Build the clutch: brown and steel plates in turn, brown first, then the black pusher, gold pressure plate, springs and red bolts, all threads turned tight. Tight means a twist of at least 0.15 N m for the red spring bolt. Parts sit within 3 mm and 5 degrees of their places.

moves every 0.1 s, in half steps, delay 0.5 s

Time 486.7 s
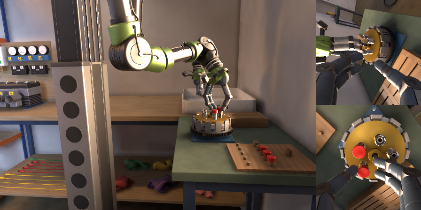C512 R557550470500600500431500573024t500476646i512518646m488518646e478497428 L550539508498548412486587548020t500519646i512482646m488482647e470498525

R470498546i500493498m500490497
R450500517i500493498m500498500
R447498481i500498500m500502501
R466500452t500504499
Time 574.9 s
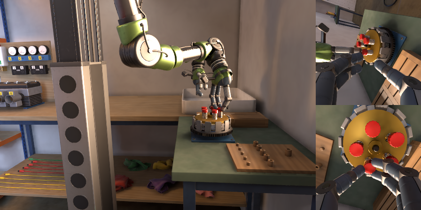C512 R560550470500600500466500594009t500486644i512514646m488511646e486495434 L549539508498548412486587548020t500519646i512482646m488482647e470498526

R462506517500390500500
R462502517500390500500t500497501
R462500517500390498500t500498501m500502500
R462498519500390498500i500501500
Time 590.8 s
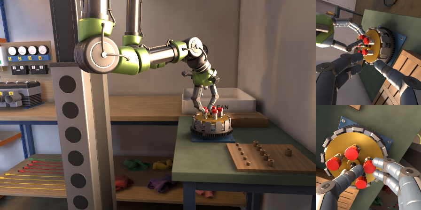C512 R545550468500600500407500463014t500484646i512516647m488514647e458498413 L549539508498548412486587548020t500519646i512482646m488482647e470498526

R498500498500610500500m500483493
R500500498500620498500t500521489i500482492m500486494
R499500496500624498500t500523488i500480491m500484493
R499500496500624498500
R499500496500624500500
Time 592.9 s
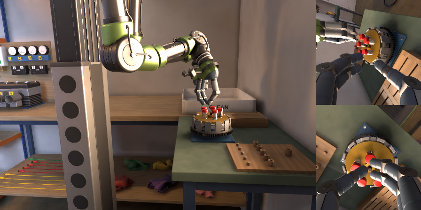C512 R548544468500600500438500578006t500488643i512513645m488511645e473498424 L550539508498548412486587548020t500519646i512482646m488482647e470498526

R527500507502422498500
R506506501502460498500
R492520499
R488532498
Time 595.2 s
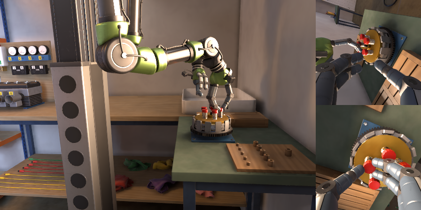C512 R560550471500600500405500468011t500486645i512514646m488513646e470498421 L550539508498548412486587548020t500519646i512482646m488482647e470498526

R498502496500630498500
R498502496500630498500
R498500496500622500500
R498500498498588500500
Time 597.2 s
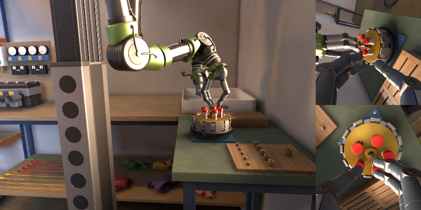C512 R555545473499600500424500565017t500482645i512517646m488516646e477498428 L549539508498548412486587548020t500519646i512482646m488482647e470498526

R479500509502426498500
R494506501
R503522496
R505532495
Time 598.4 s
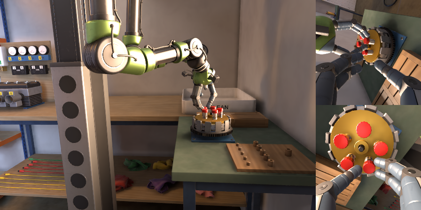C512 R546550477500600500411500455020t500481645i512518647m488518647e463498416 L549539508498548412486587548020t500519646i512482646m488482647e470498526

R498498502t500501500i500497500m500495500
Rt500501499i500498499m500499499
Rt500510496i500490496m500493497
Rt500520490i500483492m500486493
R498500500t500526487i500478490m500481492
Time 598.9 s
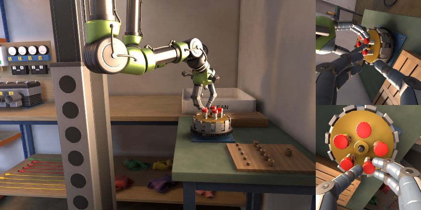C512 R546550477500600500411500455015t500483646i512515647m488515647e463498416 L549539508498548412486587548020t500519646i512482646m488482647e470498526

R498500500500506500500t500524487
R498500500500542502500t500521490i500481492m500485494
R500500498500582502500t500516493i500484493m500489495
R500500498500612500500
R500500498500624498500t500519491i500483492m500487494
R500500498500626498500t500521490i500481492m500485494
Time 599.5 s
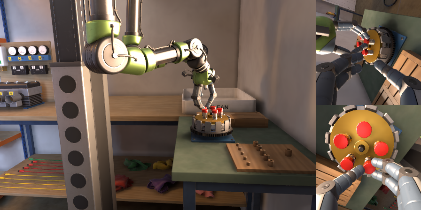C512 R546550478500600500411500455010t500486644i512514647m488512646e463498416 L550539508498548412486587548020t500519646i512482646m488482647e470498526

R500500498500628498500t500523488i500479490m500483492
R500500498498626500500
R499500496498620500500
R500500498498584500500
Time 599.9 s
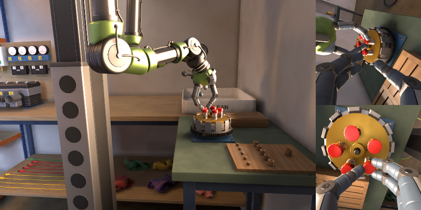C512 R546550477499600500400499492010t500486644i512514646m488512646e466498418 L549539508498548412486587548020t500519646i512482646m488482647e470498526

hold
R500498498498514500500
hold
hold
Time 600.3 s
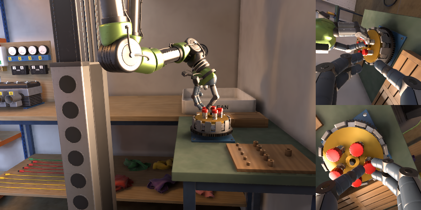C512 R546550477500600501417499555009t500486644i512513646m488512645e473498426 L549539508498548412486587548020t500519646i512482646m488482647e470498526

R500470498t500517492i500484493m500487495
R499446494500498500500t500506498i500494498m500496499
R509452479502478498500t500499500i500501500m500500499
R519484457500456500500t500488504i500508502m500509502
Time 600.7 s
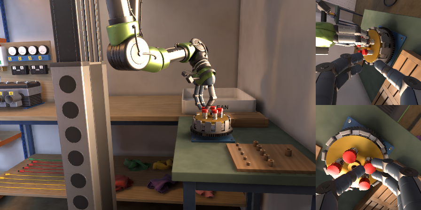C512 R546550477500600500450500586009t500486644i512513646m488512645e478497430 L549539508498548412486587548020t500519646i512482646m488482647e470498526

R525506444500438500500i500509502m500510502
R529506442500432500500t500494502i500506501
R531502442500430498500t500496501i500503500m500504501
R527500446500436498500
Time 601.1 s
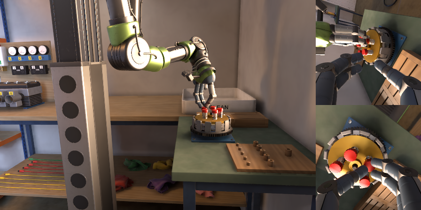C512 R547547477500600500450500586000t500494640i512510645m488507644e478497430 L550539508498548412486587548020t500519646i512482646m488482647e470498526

R516502466500456498500
R504506487500478498500
R497520504
R493530507500498500500
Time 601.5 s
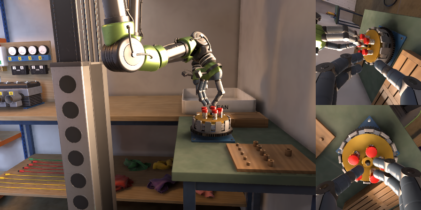C512 R550545470499600500429499571015t500484644i512516647m488515646e473498424 L549539508498548412486587548020t500519646i512482646m488482647e470498526

R495528505
hold
hold
hold
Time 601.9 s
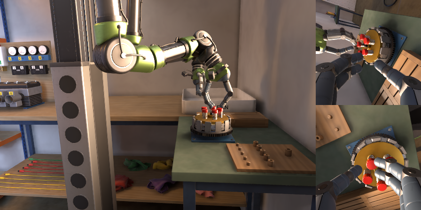C512 R555546462500600500409500542020t500481645i512518647m488518647e468498420 L549539508498548412486587548020t500519646i512482646m488482647e470498526

R496498501t500503500i500496500m500496500
R496498502t500504500i500495500m500495500
Ri500495500m500495500
Rt500504501i500499500m500495500
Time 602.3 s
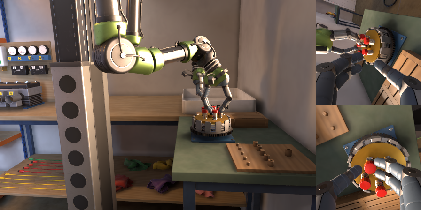C512 R554550463500600500409500541020t500481645i512519647m488518647e468498420 L550539508498548412486587548020t500519646i512482646m488482647e470498526

Rt500500501i500498499m500499499
Rt500509496i500491497m500493497
Rt500517491i500485494m500487494
R500502500500506498500t500518491i500484494m500486494
R498502500500530498500i500484494
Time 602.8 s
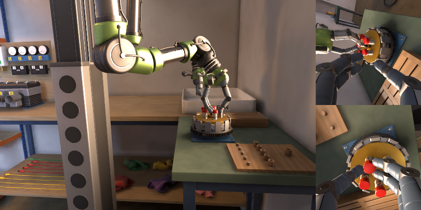C512 R554550463500600500409500541014t500483645i512515647m488514647e468498420 L549539508498548412486587548020t500519646i512482646m488482647e470498526

R498500498500558498500
R498500498500578500500t500518491i500482493m500485494
R500500498500586500500t500521489i500481491m500484493
R500500498500586500500t500523488i500480491m500481492
R500500500500582500500m500480491
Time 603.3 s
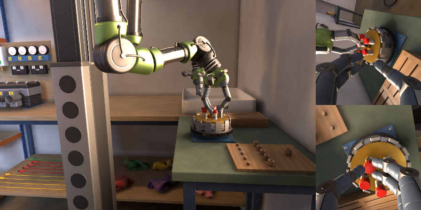C512 R554550463500600500410500543010t500486644i512514647m488512646e468498420 L550539508498548412486587548020t500519646i512482646m488482647e470498526

R502500500500558498500i500482492m500478491
R504500501500532498500m500477490
hold
hold
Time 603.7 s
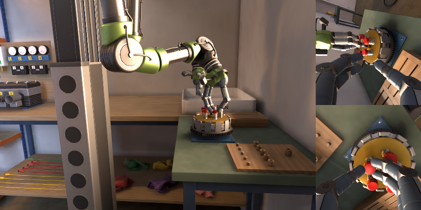C512 R554550463500600500437500578009t500486644i512512646m488513646e473498424 L549539508498548412486587548020t500519646i512482646m488482647e470498526

Ri500485493m500476489
R504494501t500517492i500489494m500481492
R504470501t500506498i500496498m500493498
R505448505500496500500t500499500i500501500m500501500
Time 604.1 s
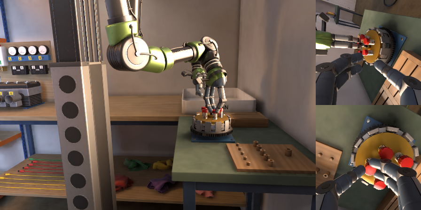C512 R553550463500600500464500593009t500487644i512510646m488515647e478497427 L549539508498548412486587548020t500519646i512482646m488482647e470498526

R507454525500462500500t500497500i500502500m500502500
R506484546500422500500t500492502i500507501m500507501
R504506562500392500500i500507501
R505506566500384498500t500496502i500506501m500502500
R505502566500382498500
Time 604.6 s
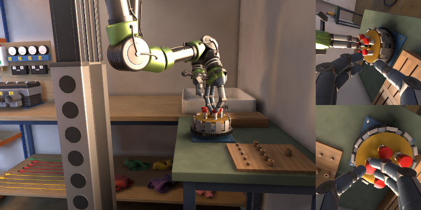C512 R553548463500600500464500593005t500490642i512511646m488513646e478498427 L549539508498548412486587548020t500519646i512482646m488482647e470498526

R504500562500388498500t500498501i500502500
R503502540502420498500
R502506514
R497520494502488500500
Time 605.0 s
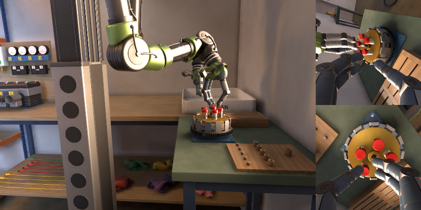C512 R555545471499600500427500568017t500483644i512516646m488518647e477498428 L550539508498548412486587548020t500519646i512482646m488482647e470498526

R495530491
R495528493
hold
hold
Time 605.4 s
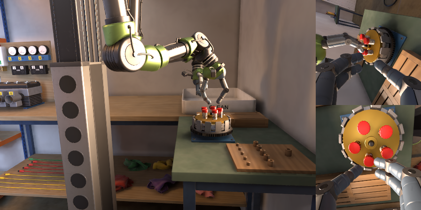C512 R556545480500600499401500515020t500481645i512518647m488519647e475498426 L549539508498548412486587548020t500519646i512482646m488482647e470498526

hold
Rt500504500i500497500m500495500
Rt500505500i500496500
R498500500t500505500i500496500m500494500
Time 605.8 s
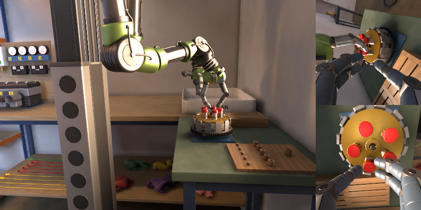C512 R556550479500600500401500513020t500481645i512518646m488518647e473498425 L549539508498548412486587548020t500519646i512482646m488482647e470498526

R498500500t500501500i500501500m500494500
R498500500500498500500t500505498i500497499m500496498
Rt500515493i500489496m500489495
R498502500t500523489i500482493m500484492
R498502500500506500500t500518492i500486495m500487495
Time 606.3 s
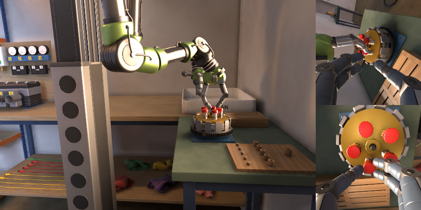C512 R556550479500600500401500513014t500484646i512516647m488515647e473498425 L549539508498548412486587548020t500519646i512482646m488482647e470498526

R498502498500538500500i500486494m500488495
R498502498500574500500t500519491i500483493m500486494
R498502496500600500500t500522489i500482492m500484493
R498502496500610498500t500524488i500480492m500482492
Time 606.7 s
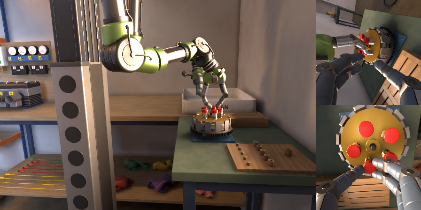C512 R556550479500600500401500512011t500486645i512515646m488512646e473498425 L550539508498548412486587548020t500519646i512482646m488482647e470498526

R498502496500612498500
R498500496500606500500
R498500496498576500500
R498500498498540500500
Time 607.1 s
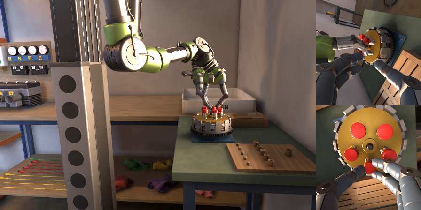C512 R556550479499600500407499538010t500486645i512515646m488512646e475498427 L549539508498548412486587548020t500519646i512482646m488482647e470498526

hold
hold
hold
R498472498t500512494i500490496m500491496
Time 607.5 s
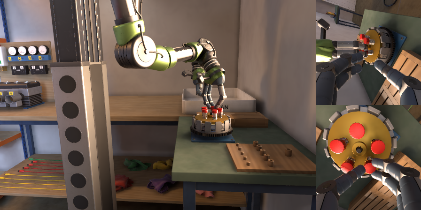C512 R556550479500600501449499586009t500487644i512514646m488511646e483496434 L549539508498548412486587548020t500519646i512482646m488482647e470498526

R493448495500496500500t500499500i500499500m500499500
R482454482500464500500t500498500i500501500m500501500
R465484466500426500500t500490503i500507501m500509501
R456506453500396500500t500493502i500505501m500508501
R451504450500386500500t500495501
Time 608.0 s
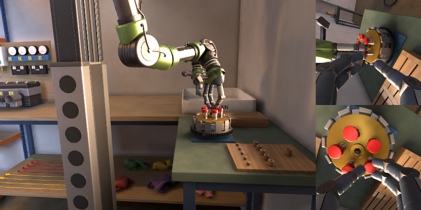C512 R556550478500600500457500590009t500487644i512515646m488511646e485495436 L549539508498548412486587548020t500519646i512482646m488482647e470498526

R453500450500386498500i500501501m500503501
R456500455500392498500i500501500
R472502473500424498500
R491506491
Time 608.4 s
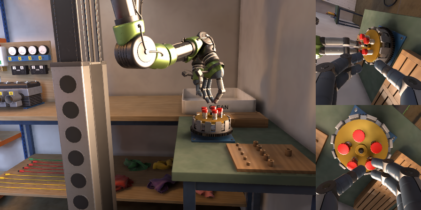C512 R554544476500600500441500581011t500486644i512515646m488512646e481497432 L550539508498548412486587548020t500519646i512482646m488482647e470498526

R502520504
R505532505
R502528504
R500514502
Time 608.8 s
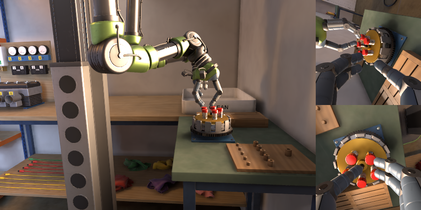C512 R546545469499600500406500533019t500481645i512518647m488517647e464498417 L549539508498548412486587548020t500519646i512482646m488482647e470498526

hold
hold
R496500501502500500500t500503501i500496500m500495500
Rt500504500
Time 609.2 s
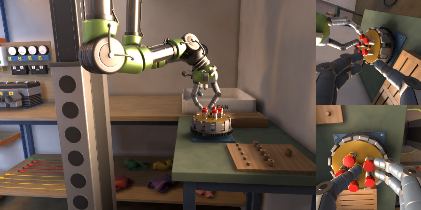C512 R545548467500600499400500509020t500481645i512518646m488518647e461498414 L549539508498548412486587548020t500519646i512482646m488482647e470498526

R498500502t500504500i500495500m500494500
Rt500501500i500495500m500497500
Rt500509497i500493498m500493497
Rt500518491i500486494m500486493
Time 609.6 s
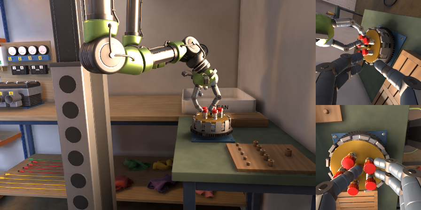C512 R545550468500600500400500509020t500481645i512518646m488518647e461498414 L549539508498548412486587548020t500519646i512482646m488482647e470498526

Rt500526486i500480490m500480490
R498502500500506500500t500524487
R498502498500538500500i500480491m500482492
R498500498500574500500
R498500498500600500500
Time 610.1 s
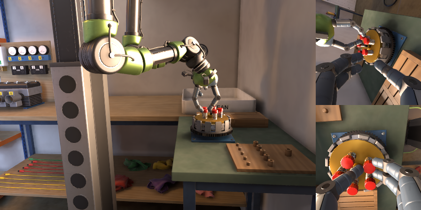C512 R545550468500600500400500509014t500483646i512515647m488514647e461498414 L549539508498548412486587548020t500519646i512482646m488482647e470498526

R498500498500608500500
R498500496500612500500
R498500496498606500500
R498500498498576500500
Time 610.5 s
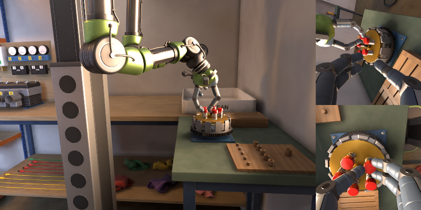C512 R545550468500600500401500511009t500486644i512514646m488512646e462498415 L550539508498548412486587548020t500519646i512482646m488482647e470498526

hold
R500500500
hold
R500500500500502500500
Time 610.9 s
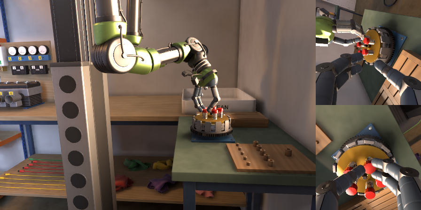C512 R545550467500600501428499569009t500486644i512514646m488512646e469498421 L550539508498548412486587548020t500519646i512482646m488482647e470498526

R500496500t500517492i500486494m500485494
R500470500t500506498i500495498m500495498
R502448500500496500500t500499500i500501500m500501500
R521454503500468498500t500498500i500502500m500502500
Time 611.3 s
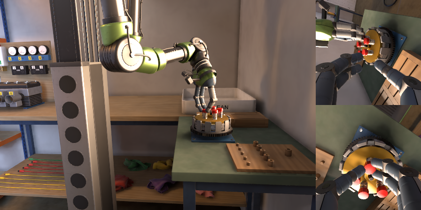C512 R545550467500600500454500589009t500486644i512513646m488513646e473498425 L549539508498548412486587548020t500519646i512482646m488482647e470498526

R541486507500436500500t500493502i500505501m500507501
R556506511500412500500i500505501
R562506512500404500500t500496501m500504500
R562500514500402498500
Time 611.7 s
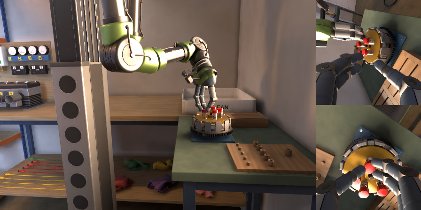C512 R545548467500600500455500589006t500489643i512513646m488512646e473498425 L549539508498548412486587548020t500519646i512482646m488482647e470498526

R560498512500408498500t500498501
R537502507501434496500i500501500
R510506503502466498500
R492520499
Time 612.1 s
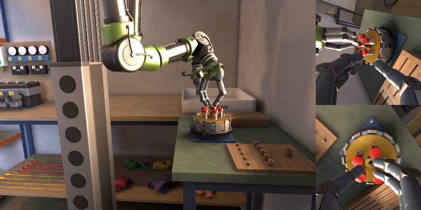C512 R552545469499600500425499566016t500483645i512517646m488517646e474498425 L549539508498548412486587548020t500519646i512482646m488482647e470498526

R488530498
R492528497
hold
hold
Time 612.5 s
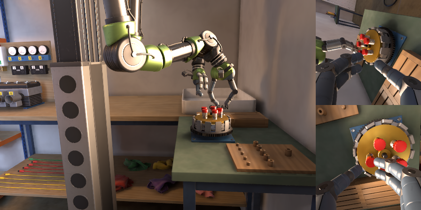C512 R562545471499600500403500523020t500481646i512518647m488518646e475498425 L550539508498548412486587548020t500519646i512482646m488482647e470498526

hold
hold
R498500500t500506500i500495500m500496500
R498500502500500498500
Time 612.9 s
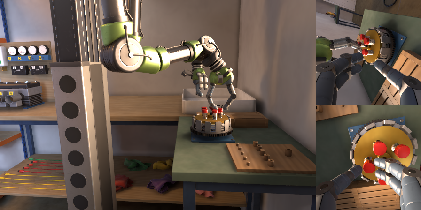C512 R560550470500600500402500521020t500481646i512518647m488519646e473498424 L549539508498548412486587548020t500519646i512482646m488482647e470498526

Rt500506500i500495500m500496500
Rt500500499i500500499m500496500
R498498500t500500499i500500499m500495500
Rt500507497i500495498m500497499
R500500500t500517493i500488496m500492496
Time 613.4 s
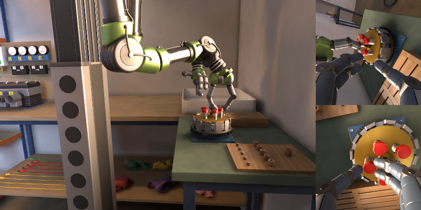C512 R560550470500600500402500521019t500482646i512518647m488518646e473498424 L549539508498548412486587548020t500519646i512482646m488482647e470498526

R500502500500506500500t500522490i500484494m500488494
R498502498500538500500t500520491i500484494
R498502498500574500500t500518492m500488495
R498500498500600500500t500519491i500483494m500487495
R498500498500610500500t500522490i500481493m500486494
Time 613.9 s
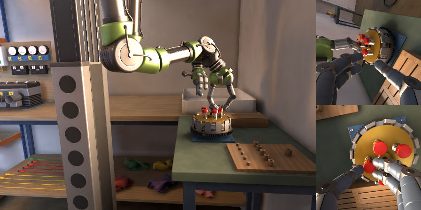C512 R561550471500600500402500521013t500485645i512516646m488514647e473498424 L549539508498548412486587548020t500519646i512482646m488482647e470498526

R498500498500612500500t500524488i500479492m500484493
R498500496500606500500t500525487i500479491m500483493
R498500498498576500500
Rm500482492
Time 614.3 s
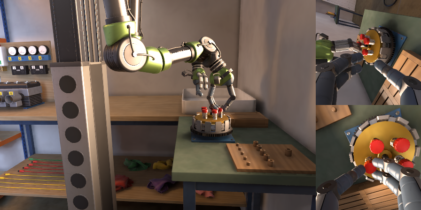C512 R561550470500600500411500546010t500487645i512515646m488513645e475498425 L549539508498548412486587548020t500519646i512482646m488482647e470498526

hold
hold
hold
R502470502t500513494i500491496m500489496
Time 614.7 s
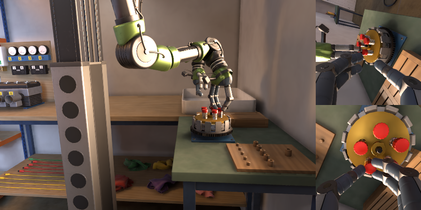C512 R560550470500600500456500590009t500487645i512513646m488514646e483496432 L549539508498548412486587548020t500519646i512482646m488482647e470498526

R496448502502496498500t500499500i500499500m500499500
R481452512502460498500t500498500i500502500m500501500
R458484518500416500500t500490503i500506501m500508502
R441506526498384500500t500492502i500507501m500506501
R435506527500372500500t500495501
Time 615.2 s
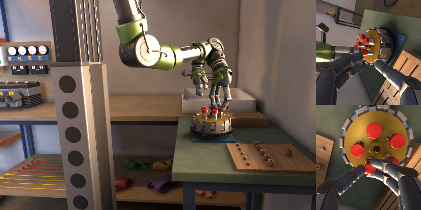C512 R560550470500600500465500594009t500487645i512513646m488514646e486495434 L549539508498548412486587548020t500519646i512482646m488482647e470498526

R435500529500370498500m500502500
R441500526500378498500
R464502517500414498500
R489508506
